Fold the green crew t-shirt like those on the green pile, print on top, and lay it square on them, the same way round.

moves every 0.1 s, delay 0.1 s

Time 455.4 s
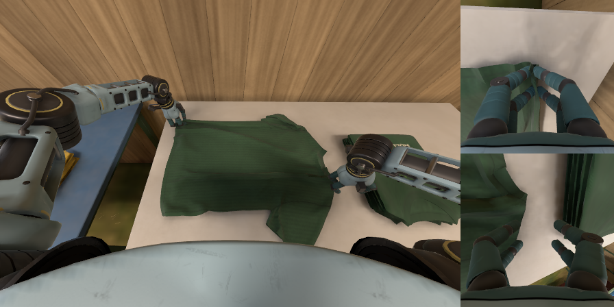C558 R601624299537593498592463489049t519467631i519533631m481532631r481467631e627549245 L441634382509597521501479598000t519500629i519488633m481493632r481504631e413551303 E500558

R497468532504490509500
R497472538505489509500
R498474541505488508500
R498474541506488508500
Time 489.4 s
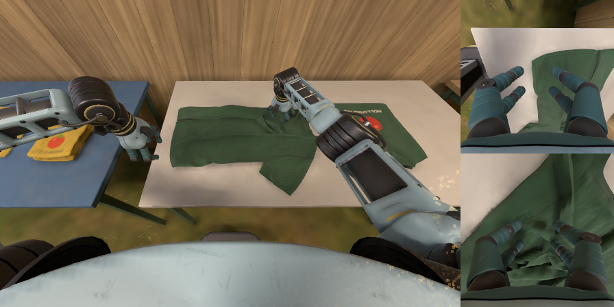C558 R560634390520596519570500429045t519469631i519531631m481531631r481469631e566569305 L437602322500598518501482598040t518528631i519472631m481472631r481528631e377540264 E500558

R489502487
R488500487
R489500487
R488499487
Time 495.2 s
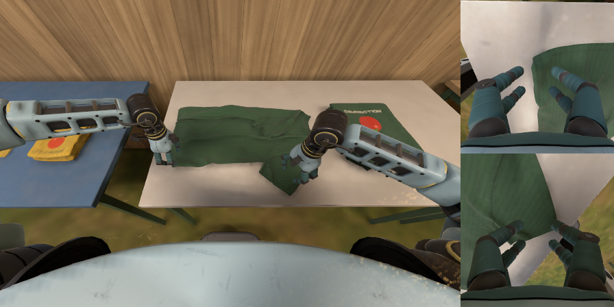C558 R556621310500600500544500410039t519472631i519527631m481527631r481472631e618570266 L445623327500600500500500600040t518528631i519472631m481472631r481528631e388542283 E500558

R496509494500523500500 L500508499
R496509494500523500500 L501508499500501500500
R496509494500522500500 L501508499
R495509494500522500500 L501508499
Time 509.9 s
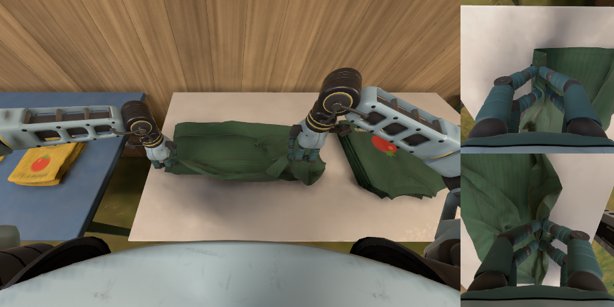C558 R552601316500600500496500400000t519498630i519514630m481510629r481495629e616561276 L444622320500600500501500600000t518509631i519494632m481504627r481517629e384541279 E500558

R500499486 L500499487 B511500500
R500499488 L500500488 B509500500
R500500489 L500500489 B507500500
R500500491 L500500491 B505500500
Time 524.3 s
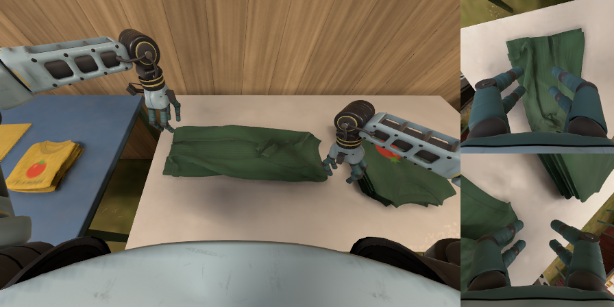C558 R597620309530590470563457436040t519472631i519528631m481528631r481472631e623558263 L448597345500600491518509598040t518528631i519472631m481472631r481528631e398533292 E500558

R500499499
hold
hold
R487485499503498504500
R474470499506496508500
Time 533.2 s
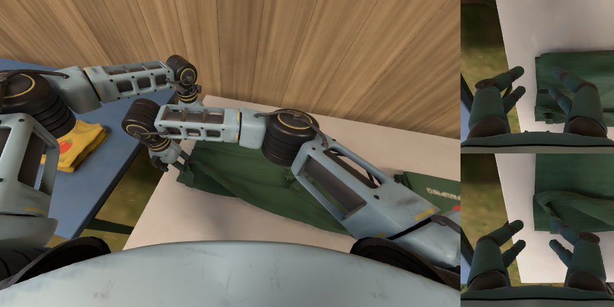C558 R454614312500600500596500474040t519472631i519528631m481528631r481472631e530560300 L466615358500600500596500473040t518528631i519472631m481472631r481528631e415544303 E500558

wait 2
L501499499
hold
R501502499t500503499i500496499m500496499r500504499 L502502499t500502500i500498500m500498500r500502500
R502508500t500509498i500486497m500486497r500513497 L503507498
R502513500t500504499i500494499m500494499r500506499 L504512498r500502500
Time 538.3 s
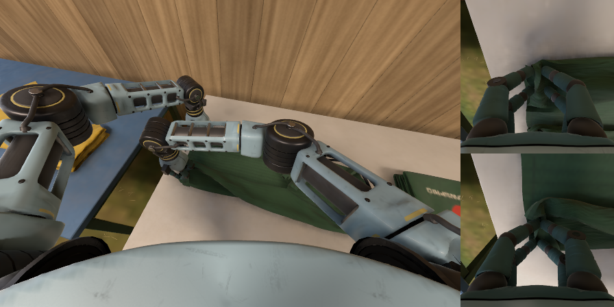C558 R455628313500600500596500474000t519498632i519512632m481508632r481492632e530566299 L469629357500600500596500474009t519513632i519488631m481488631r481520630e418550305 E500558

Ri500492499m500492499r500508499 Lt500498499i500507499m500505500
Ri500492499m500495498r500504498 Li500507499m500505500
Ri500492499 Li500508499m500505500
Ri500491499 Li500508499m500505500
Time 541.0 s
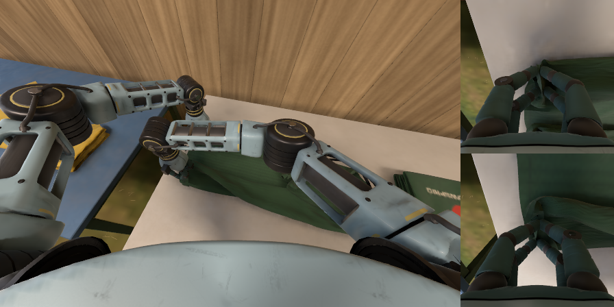C558 R456627313500600500596500474000t519499631i519508632m481506633r481492633e530566299 L470628357500600500596500474000t519510631i519495632m481501630r481517630e418550305 E500558

R518478492 L517477494
R521479492 L520478493
R521480492 L520479493
R520481493 L519480493
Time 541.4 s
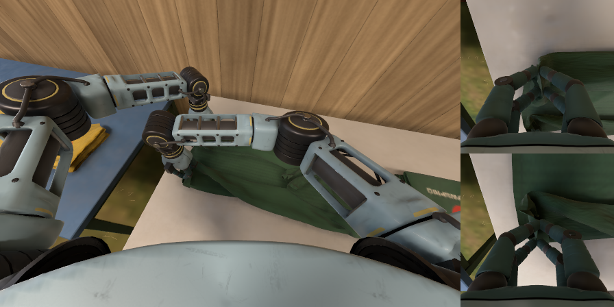C558 R461620311500600501596501474000t519499631i519508632m481506633r481492633e537564303 L475620355500600500596500474000t519510631i519495632m481501630r481517630e419547305 E500558

R519482493499500500500 L518481494
R514487494 L514486495
Rr500545461
hold
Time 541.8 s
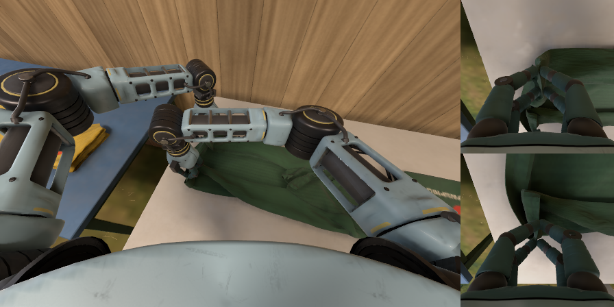C558 R467615309499600500596501474000t519499631i519508632m481506633r481492633e543562305 L480615353500600500596500474000t519510631i519495632m481501630r481517630e422544306 E500558

hold
hold
hold
hold
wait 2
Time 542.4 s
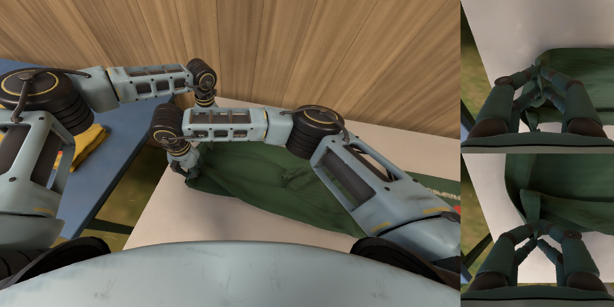C558 R467615309500600500597500474000t519499631i519508632m481506633r481492633e544562305 L480615353500600500596500474000t519510631i519495632m481501630r481517630e422544306 E500558

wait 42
R510489496 L510489496
R520479493 L518479494
R528471491 L526470492
R530469490 L529468491
R530468490 L529468491
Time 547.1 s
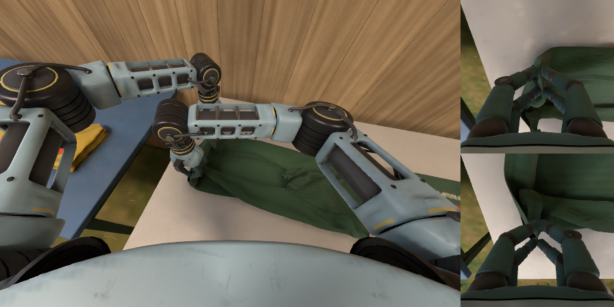C558 R472610307499600500597501474000t519499631i519508632m481506633r481492633e549560306 L485610352500600500596500474000t519510631i519495632m481501630r481517630e425542306 E500558

R529469490e525485504 L528469492
R531471489e529478504 L530472491
R534474489e530480502 L533474490
R536476488e534474501 L535477489
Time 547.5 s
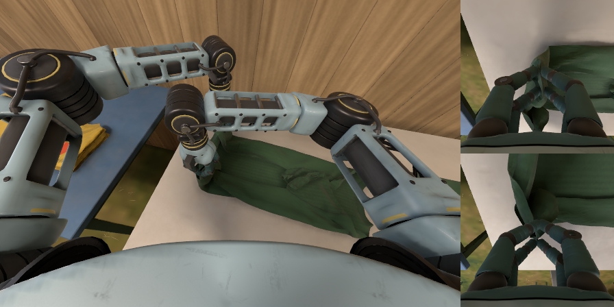C558 R481600304499600500597501474000t519499631i519508632m481506633r481492633e557556308 L494599350500600500596500474000t519510631i519495632m481501630r481517630e431538307 E500558

R535478489e532477499 L534478490
R525485491 L524486492
hold
L503497498
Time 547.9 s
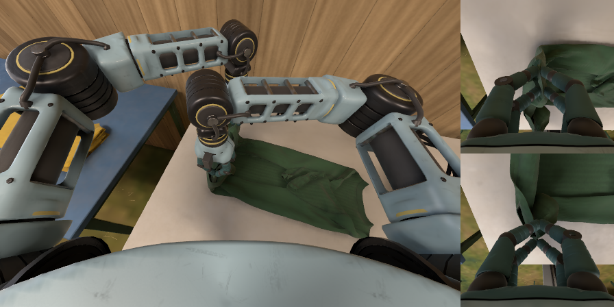C558 R492592301499600501597501474000t519499631i519508632m481506633r481492633e567548308 L505592347500600500596500474000t519510631i519495632m481501630r481517630e439535308 E500558

hold
hold
hold
hold
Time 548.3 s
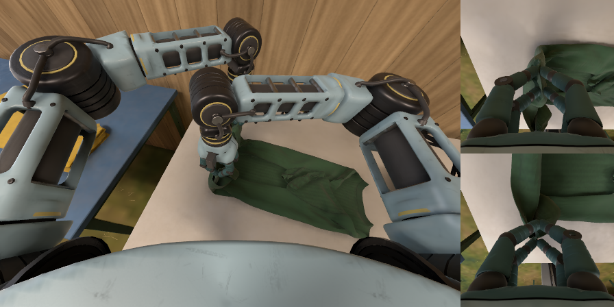C558 R493592300500600500597500474000t519499631i519508632m481506633r481492633e569548308 L506592346500600500596500474000t519510631i519495632m481501630r481517630e440534307 E500558

hold
L499500499
hold
L499500499
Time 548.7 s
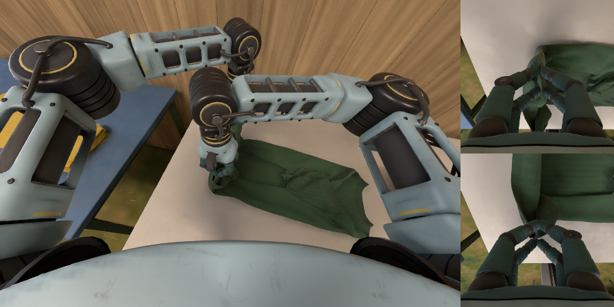C558 R493592300500600500597500474000t519499631i519508632m481506633r481492633e568548308 L506592346500600500596500474000t519510631i519495632m481501630r481517630e440534307 E500558

hold
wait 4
B499496500
B496487500
B493476500
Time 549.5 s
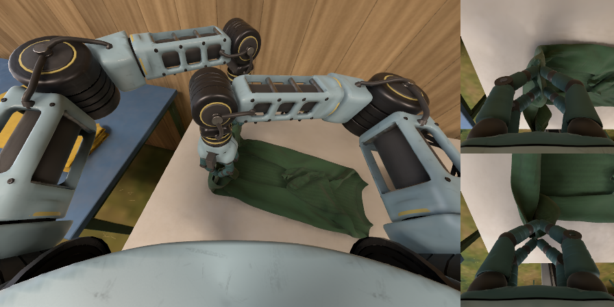C558 R493592300500600500597500474000t519499631i519508632m481506633r481492633e569548308 L506592346500600500596500474000t519510631i519495632m481501630r481517630e440534307 E500558

B489465500
B486456500
B483447500
B482441500
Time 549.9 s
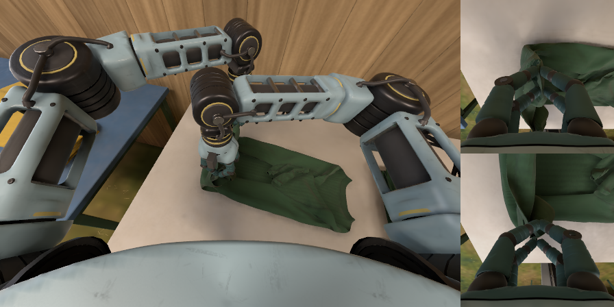C558 R494592300500600500597500474000t519499631i519508632m481506633r481492633e567548308 L506592346500600500596500474000t519510631i519495632m481501630r481517630e438534308 E500558

B481436500
B480433500
B479432501
B479433501
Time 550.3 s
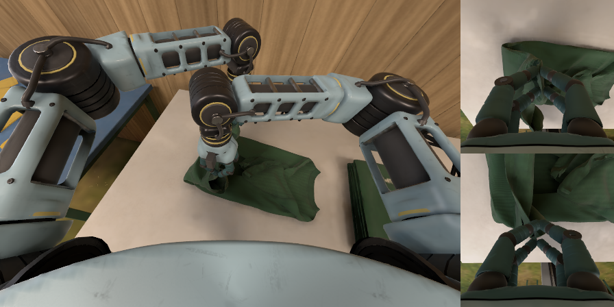C558 R493592300500600500597500474000t519499631i519508632m481506633r481492633e565548309 L506592346500600500596500474000t519510631i519495632m481501630r481517630e436534308 E500558

B480436500
B482440500
B484447500
B486455500
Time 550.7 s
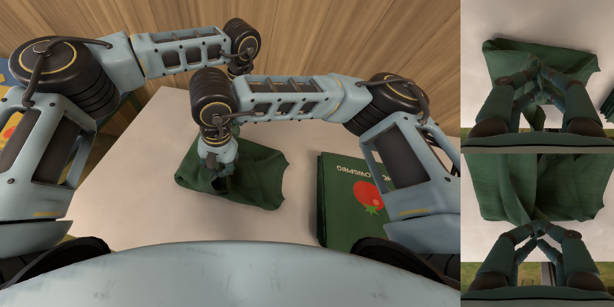C558 R493592300499600500597501474000t519499631i519508632m481506633r481492633e565548309 L505592347500600500596500474000t519510631i519495632m481501630r481517630e436535309 E500558

B488464500
B492474500
B496485500
hold
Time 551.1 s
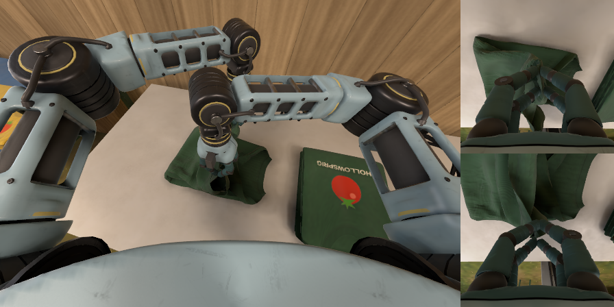C558 R493592300499600500597501474000t519499631i519508632m481506633r481492633e566548308 L505592347500600500596500474000t519510631i519495632m481501630r481517630e437535308 E500558

hold
hold
hold
R502499498
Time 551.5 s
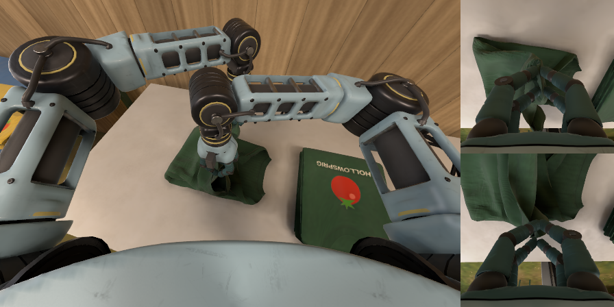C559 R493592300500600500597500474000t519499631i519508632m481506633r481492633e569548307 L506592346500600500596500474000t519510631i519495632m481501630r481517630e440535307 E500558

hold
hold
hold
hold
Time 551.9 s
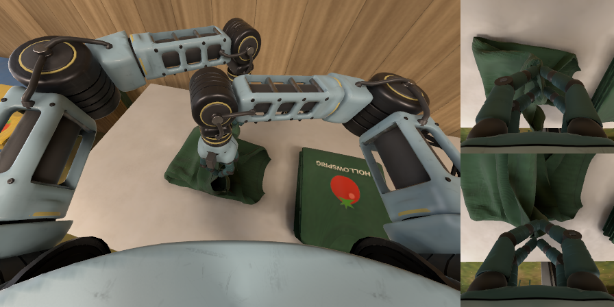C558 R493592300500600500597500474000t519499631i519508632m481506633r481492633e568548308 L506592346500600500596500474000t519510631i519495632m481501630r481517630e439534307 E500558

hold
hold
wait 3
R506507497 L506507496
R512515494 L512515494
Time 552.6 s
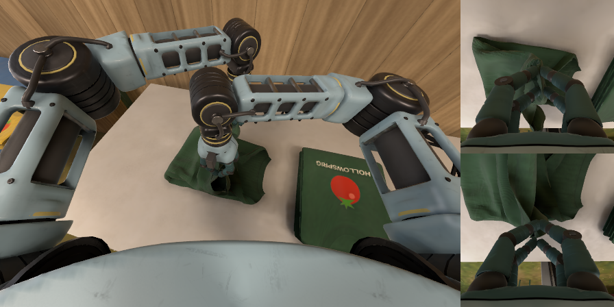C558 R493592300500600500597500474000t519499631i519508632m481506633r481492633e568548308 L506592346500600500596500474000t519510631i519495632m481501630r481517630e440534307 E500558

R518522492 L518521492
R520523492 L520523492
R520523492 L520523491
R519523492 L519523491
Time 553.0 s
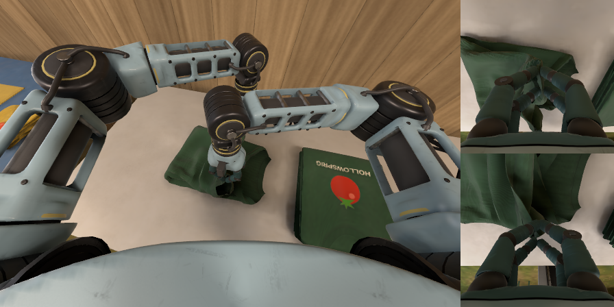C558 R499599298499600500597501474000t519499631i519508632m481506633r481492633e573551307 L511599344500600500596500474000t519510631i519495632m481501630r481517630e443537308 E500558

R518523492 L518523492
R518524492 L518523492
R518524493 L518524492
R518524493 L517524493
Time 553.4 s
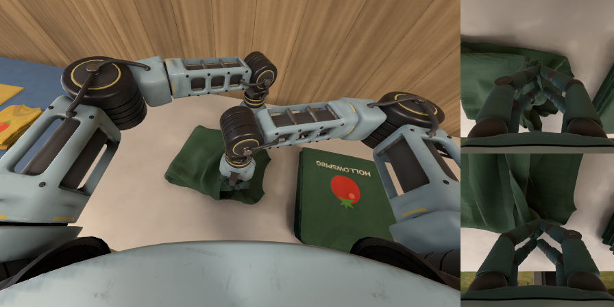C558 R505607296499600500597501474000t519499631i519508632m481506633r481492633e580555305 L518607342500600500596500474000t519510631i519495632m481501630r481517630e449541308 E500558

R517524493 L517524493
R517524493 L517524493
R517525493 L517524493
R516523494 L516523493
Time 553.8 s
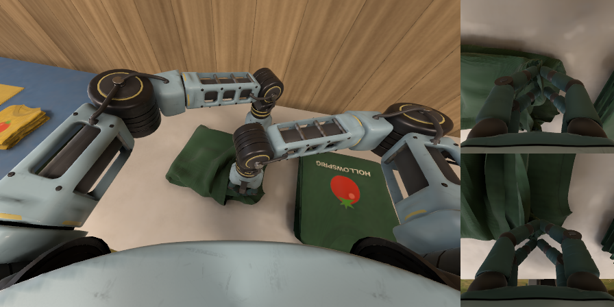C558 R511615294499600500597501474000t519499631i519508632m481506633r481492633e586558302 L524615340500600500596500474000t519510631i519495632m481501630r481517630e455546307 E500558

R511516495 L511516495
R506508497 L506508497
hold
hold
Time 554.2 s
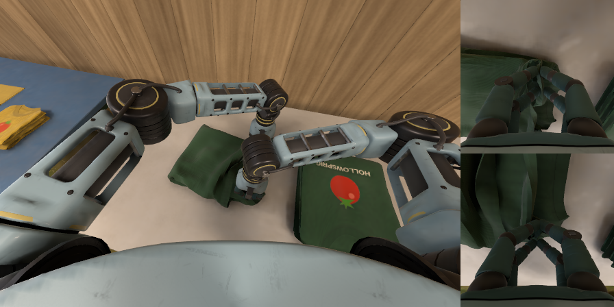C558 R515620293499600500596501474000t519499631i519508632m481506633r481492633e590561299 L527620338500600500596500474000t519510631i519495632m481501630r481517630e459550306 E500558

R499500499
hold
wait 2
R498500499 L498499499
hold
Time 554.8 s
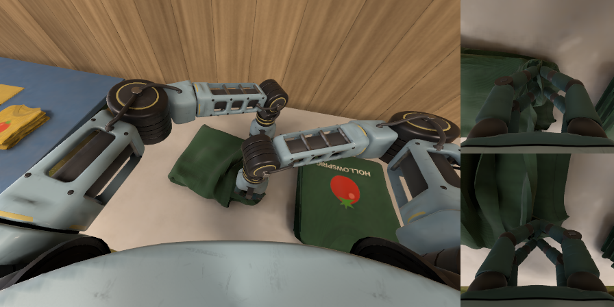C558 R515621293500600500597500474000t519499631i519508632m481506633r481492633e591561299 L527620339500600500596500474000t519510631i519495632m481501630r481517630e460550306 E500558

hold
R499500500
hold
hold
R499500499
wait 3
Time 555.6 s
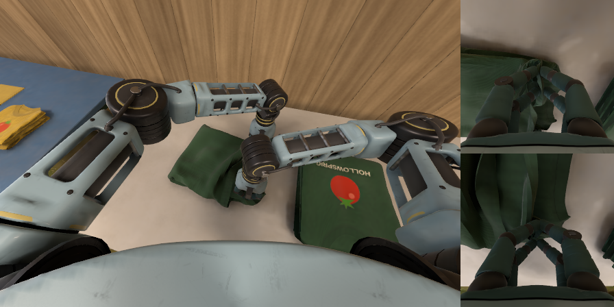C558 R514621293500600500597500474000t519499631i519508632m481506633r481492633e590561299 L527620339500600500596500474000t519510631i519495632m481501630r481517630e459550306 E500558

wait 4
R504500498
R509500496
R513501495
R514501494
R514502495
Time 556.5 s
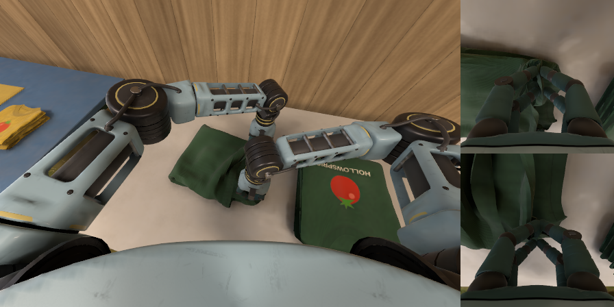C558 R517621292499600500597501474000t519499631i519508632m481506633r481492633e593561298 L527620339500600500596500474000t519510631i519495632m481501630r481517630e459550306 E500558

R513501495
hold
R504500498
hold
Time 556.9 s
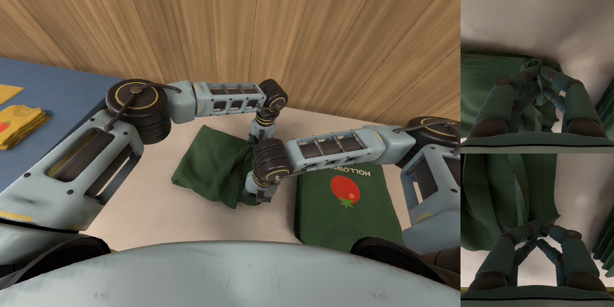C558 R521621291499600500596501474000t519499631i519508632m481506633r481492633e597561295 L527620339500600500596500474000t519510631i519495632m481501630r481517630e459550306 E500558

hold
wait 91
R499502499t500525481i500460467m500458464r500542465 L499503499t500473483i500538468m500532471r500463477
R499504499t500507493i500479485m500478484r500523484 L500506499t500489493i500519486m500513489r500478490
R498507499t500482500i500509497m500510497r500492497 L500508499t500511500i500489498m500483500r500502500
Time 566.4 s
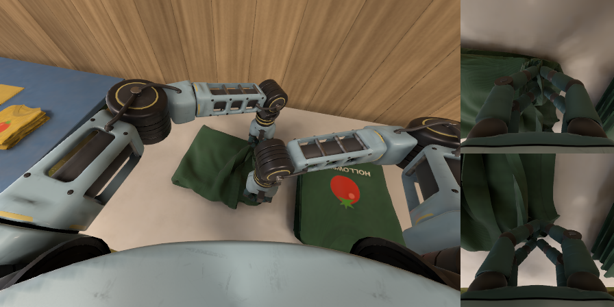C558 R521622291500600500596500474000t519499631i519508632m481506633r481492633e597561295 L527621339500600500596500474000t519510631i519495632m481500630r481517630e459550306 E500558

R498507500t500474501i500523500m500524499r500477499 L501508499t500520500i500475499m500470501r500513501
Rt500475501i500524501m500527499r500474499 Lt500523501i500472500m500468501r500518502
Rm500519500r500481500 Lt500514501i500479501m500477501r500514502
Ri500508500m500508500r500492500 Lt500504500i500492500m500491500r500506500
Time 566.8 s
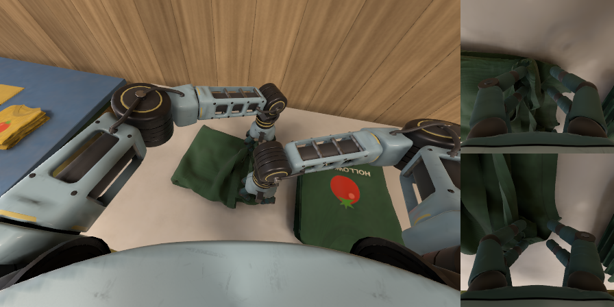C558 R521624291500600500596500474036t519473631i519526631m481527631r481473631e597562295 L527623339500600500596500474040t519530631i519473631m481473631r481528631e460551306 E500558

Rm500501500 Lm500499500r500501500
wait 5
R499498499 L499499499
R499491498 L499494499
R498483496 L499488499
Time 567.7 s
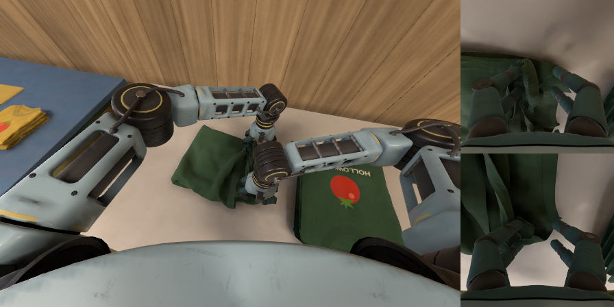C558 R521624291500600500597500474044t519470631i519530631m481531631r481469631e597562295 L528623339500600500596500474046t519531631i519469631m481469631r481531631e460551306 E500558

R495479495499500500500 L499484499
R491480493498500500500 L499482499
R485486492496500501500 L499482499
R480491491495500501500 L499482499
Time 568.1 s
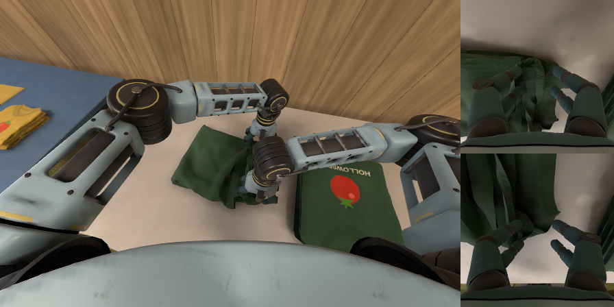C558 R520618290499600499597500474044t519470631i519530631m481531631r481469631e596560296 L528619339500600500596500474046t519531631i519469631m481469631r481531631e460549306 E500558

R477495490494500501500 L499482499
R476496489494500501500 L499483499
R476497488494500502500 L499488499
R476499488494500502500 L499493499
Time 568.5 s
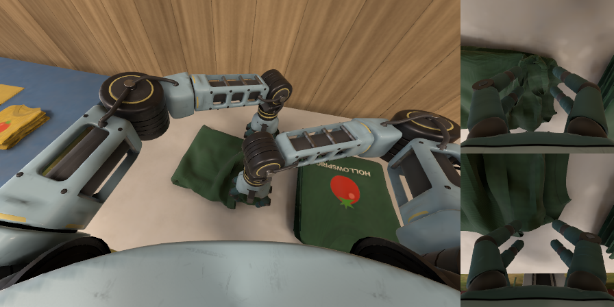C558 R513616287498600493597500474044t519470631i519530631m481531631r481469631e590560300 L528613339500600500596500474046t519531631i519469631m481469631r481531631e459546306 E500558

R476502489494500502500
R476505490493500502500
R476508490493500502500
R478508491494500502500
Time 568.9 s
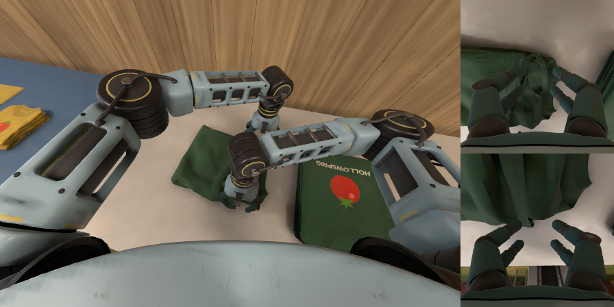C558 R505616283496599486597500474044t519470631i519530631m481531631r481469631e582563302 L528612339500600500596500474046t519531631i519469631m481469631r481531631e459545306 E500558

R484506493
R491503495498500501500
hold
hold
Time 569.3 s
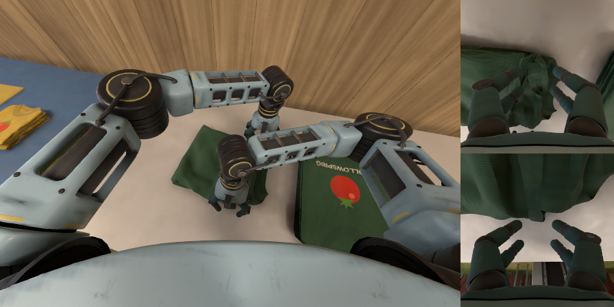C558 R500618281495598480597500474044t519470631i519530631m481531631r481469631e578566303 L528612339500600500596500474046t519531631i519469631m481469631r481531631e459545306 E500558

R500499499
hold
R500502499500502500500
R499507499500506499500
R498512499500510498500
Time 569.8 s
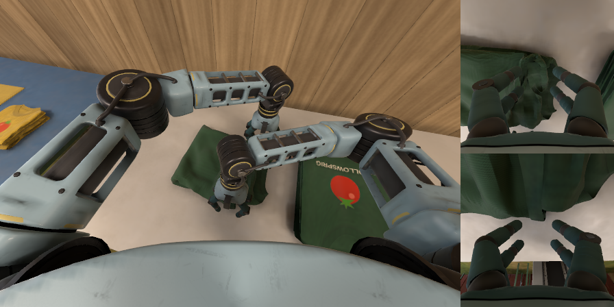C558 R499618281494598480596500474044t519470631i519530631m481531631r481469631e578566303 L528612339500600500596500474046t519531631i519469631m481469631r481531631e459545306 E500558

R498514499500512497500
R498514499500512497500
R498514499500512498500
R499512499500510498500
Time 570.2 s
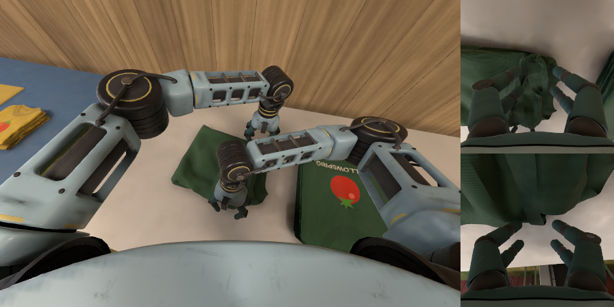C558 R499623281495598480593497462044t519470631i519530631m481531631r481469631e577568303 L528612339500600500596500474046t519531631i519469631m481469631r481531631e459545306 E500558

hold
R499503499
hold
hold
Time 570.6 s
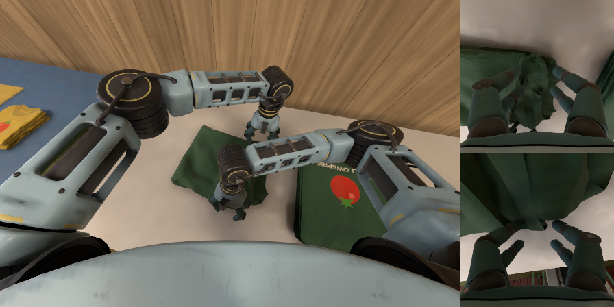C558 R499626281495598480589496454044t519470631i519530631m481531631r481469631e577570302 L528612339500600500596500474046t519531631i519469631m481469631r481531631e459545306 E500558

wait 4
R500500499
R500502499
R500503499
R499504499
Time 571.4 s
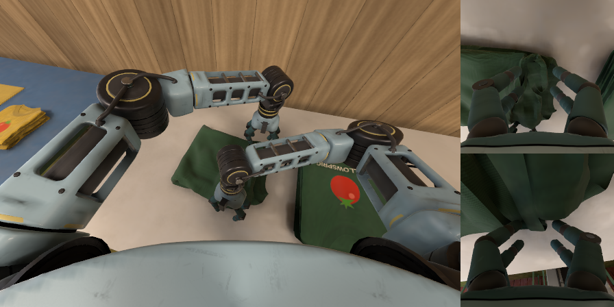C558 R499626281495598480589496454044t519470631i519530631m481531631r481469631e577570302 L528612339500600500596500474046t519531631i519469631m481469631r481531631e459545306 E500558

R499505499
R499505499
R500505499
R500505499
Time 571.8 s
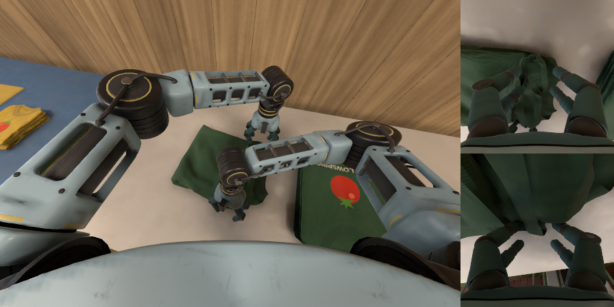C558 R499628281494598480589496454044t519470631i519530631m481531631r481469631e577570302 L528612339500600500596500474046t519531631i519469631m481469631r481531631e459545306 E500558

R500500499t500499501
hold
hold
hold
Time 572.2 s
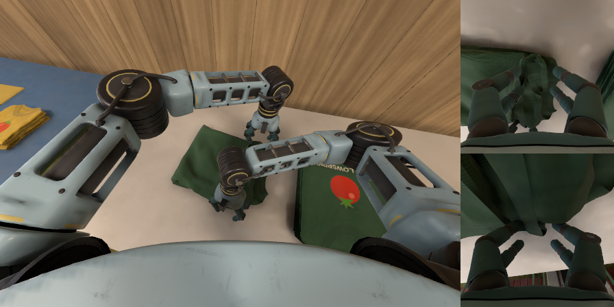C558 R499628281494598481589496454044t519470631i519530631m481531631r481469631e577570302 L528612339500600500596500474046t519531631i519469631m481469631r481531631e459545306 E500558

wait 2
R499500499499499500500t500502500i500498500m500498500r500502500
Rt500505500i500495500m500495500r500505500
R500501499m500495500
R500501498499500500500t500505500i500495500m500495500r500505500
Rt500505500i500495500m500495500r500505500
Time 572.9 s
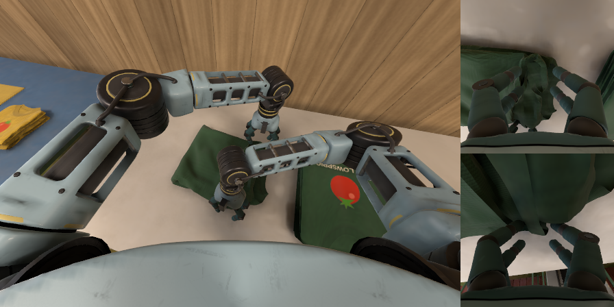C558 R499628281494598480589496455038t519473631i519527631m481528631r481472631e577571302 L528612339500600500596500474046t519531631i519469631m481469631r481531631e459545306 E500558

Rt500505500i500495500m500495500r500505500
Rt500505500i500495500m500495500r500505500
Rt500505500i500495500m500495500r500505500
Rt500505500i500495500m500495500r500505500
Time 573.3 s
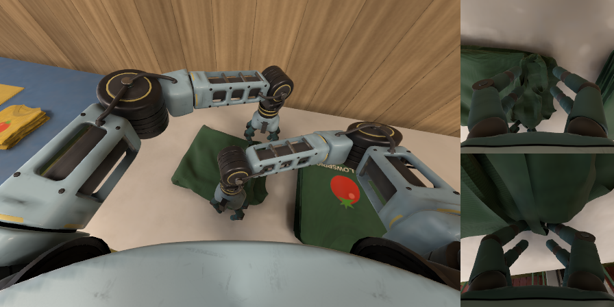C558 R499628280494598479589496455027t519478631i519522631m481522631r481478631e577571302 L528612339500600500596500474046t519531631i519469631m481469631r481531631e459545306 E500558

Rt500505500i500495500m500495500r500505500
Rt500505500i500495500m500495500r500505500
Rt500505500i500495500m500495500r500505500
Rt500505500i500495500m500495500r500505500
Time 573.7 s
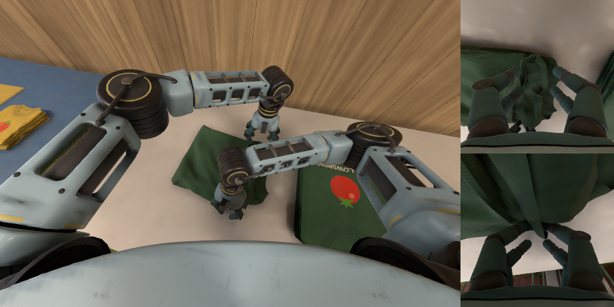C558 R499628280494598479589496455016t519483631i519516631m481517631r481483631e577571302 L528612339500600500596500474046t519531631i519469631m481469631r481531631e459545306 E500558

Rt500505500i500495500m500495500r500505500
Rt500505500i500495500m500495500r500505500
Rt500506500i500495500m500495500r500505500
Rt500506500i500494500m500495500r500505500
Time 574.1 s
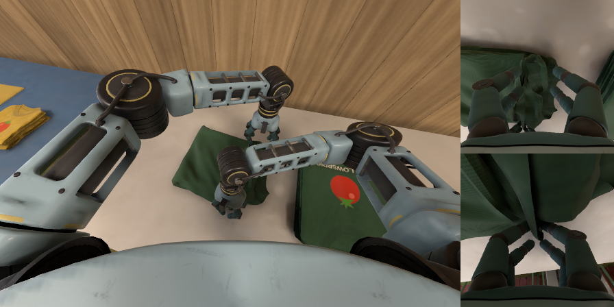C558 R499628280494598479589496455007t519488631i519511631m481511631r481489631e577571302 L528612339500600500596500474046t519531631i519469631m481469631r481531631e459545306 E500558

Rt500506499i500493499m500495500r500505500
Rt500502499i500492499m500495500r500505500
Ri500496499m500494500r500505500
Ri500497498m500493499r500506499
